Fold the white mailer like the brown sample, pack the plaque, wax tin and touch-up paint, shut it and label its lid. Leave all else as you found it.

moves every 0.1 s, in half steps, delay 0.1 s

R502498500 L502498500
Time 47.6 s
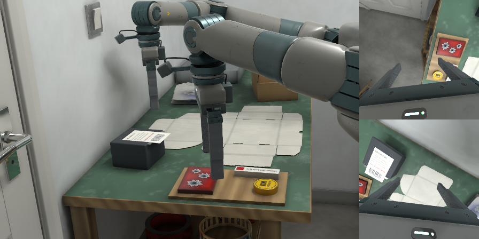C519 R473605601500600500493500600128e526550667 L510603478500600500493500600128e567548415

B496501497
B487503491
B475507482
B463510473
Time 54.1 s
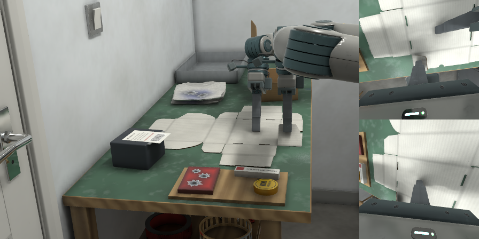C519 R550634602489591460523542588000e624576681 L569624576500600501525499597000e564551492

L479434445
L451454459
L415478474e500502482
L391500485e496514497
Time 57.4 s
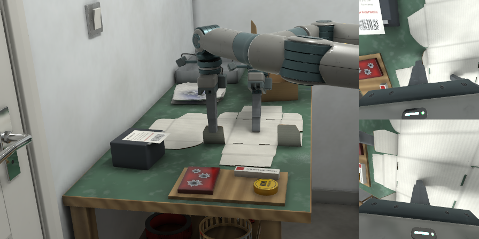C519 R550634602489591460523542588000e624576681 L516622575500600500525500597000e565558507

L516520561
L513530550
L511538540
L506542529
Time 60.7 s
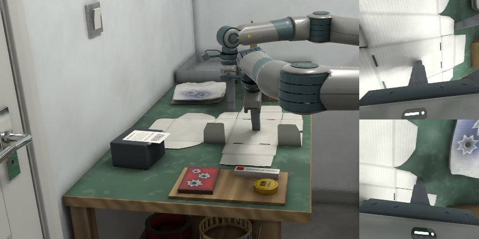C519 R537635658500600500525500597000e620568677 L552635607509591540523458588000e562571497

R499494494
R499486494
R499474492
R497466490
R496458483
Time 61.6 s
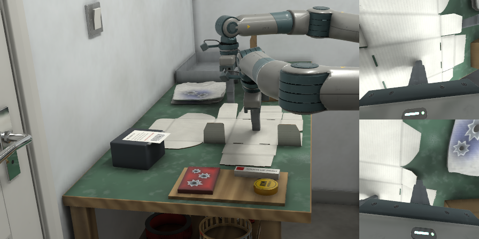C519 R536626656500600500525500597000e619563675 L552635607510591540523458588000e562571497

R486490442
R483508429
R482514427
R483514429
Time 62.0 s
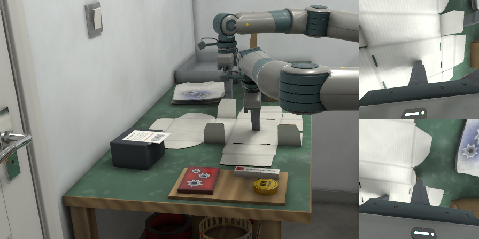C519 R533623645500600499525501597000e615561670 L552635607510591541523458588000e562571497

R484518437
R487528448
R489538458
R492542471
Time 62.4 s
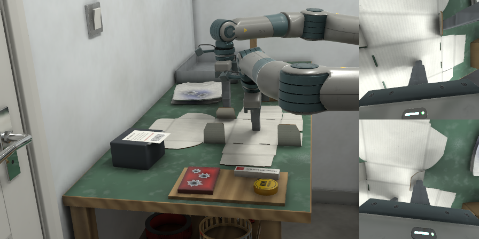C519 R531627634500600499525501597000e610563665 L552635607510591541523458588000e562571497

R496536481
R500502498
R504462513
R510434534
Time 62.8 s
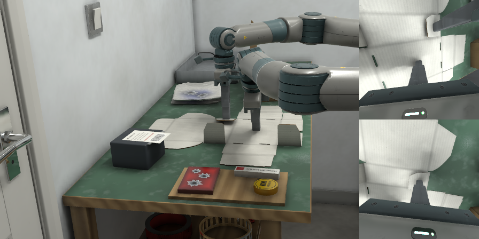C519 R530632631500600499525501597000e609566663 L552635607510591541523458588000e562571497

R513424550
R515426556
R521432553e523462521
R552454535
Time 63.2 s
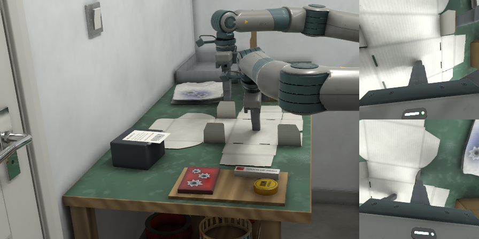C519 R532620639500600499525501597000e612560667 L552635607510591541523458588000e562571497

R586476520
R612496505
R619504498
R622510492
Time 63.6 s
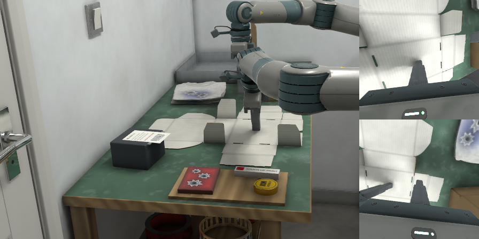C519 R545614643499600499525501597000e622556677 L552635607510591541523458588000e562571497

R620514492
R617524502e577510559
R613534513
R612544525
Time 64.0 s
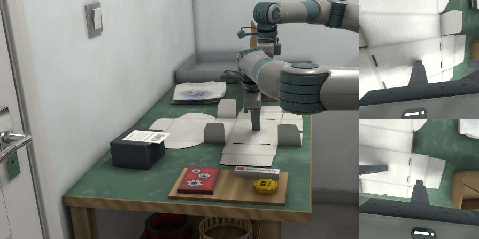C519 R566616643499600499525501597000e637558690 L552635607510591541523458588000e562571497

R603550528
R581570525
R556586516
R528576504
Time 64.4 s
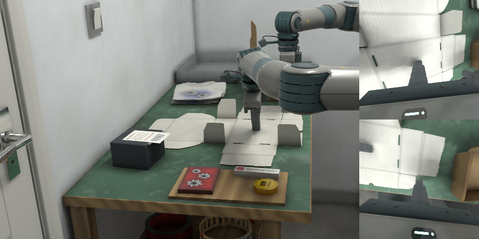C519 R585627648499600499525501597000e652563699 L552635607509591541523458588000e562571497

R511550493
R498522484
R495508477e481498491
R495502479e483494492
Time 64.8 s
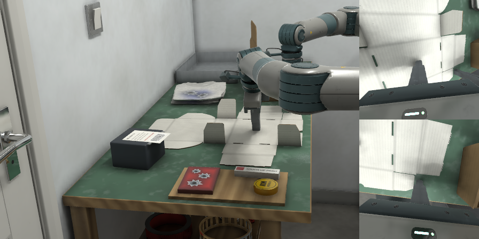C519 R588635647500600499525501597000e654568701 L552635607510591540523458588000e562571497

hold
hold
R499502494
hold
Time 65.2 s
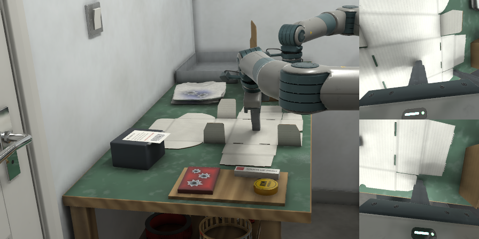C519 R587635645500600499525500597000e652567700 L552635607509591540523459588000e562571497

hold
R499494494
R499486494
R497474492
R497466490
R496460485
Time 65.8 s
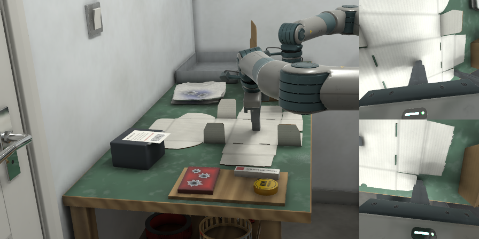C519 R587634645500600500525500597000e652566700 L552635607510591540523459588000e562571497

R495454479
R492452469
R489454460
R487472450
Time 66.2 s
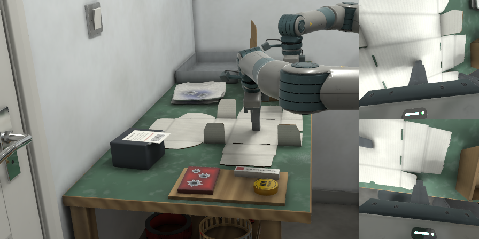C519 R587626643500600500525500597000e650563698 L552635607510591540523459588000e562571497

R486490442
R481508431e450492469
R481512429
R481512431
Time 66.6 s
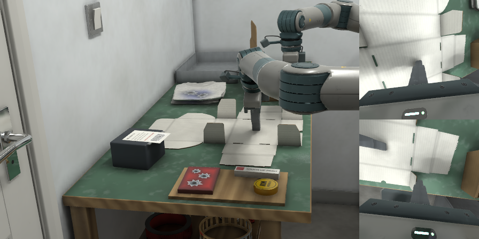C519 R585623635500600499525500597000e643560694 L552635607509591541523458588000e562571497

R484518437
R487528448
R489538458
R494542469
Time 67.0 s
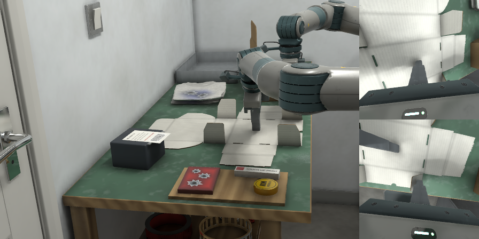C519 R581626622500600499525501597000e634560688 L552635607510591541523458588000e562571497

R496536481
R501502496
R504462513
R508434533e530462516
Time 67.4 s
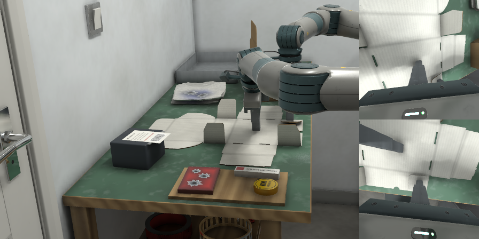C519 R580632618500600499525501597000e631563687 L552635607510591541523458588000e562571497

R514426546e541462524
R529422540
R545428524502500500500
R566464501
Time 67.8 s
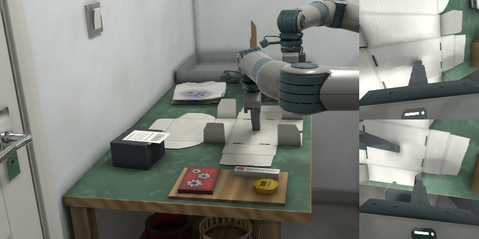C519 R583619625500600499525501597000e638557690 L552635607510591541523458588000e562571497

R579508482
R561556482
R532580490500500498500e503534508
R500562500e494528501
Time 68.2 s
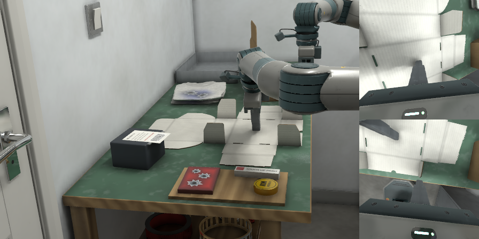C519 R595618624499600500525500597000e643556694 L552634607509591541523458588000e562571497

R481524506e492508497
R469486506498500498500e487494490
R465466507e485488488
R457460508500500498500e482484485
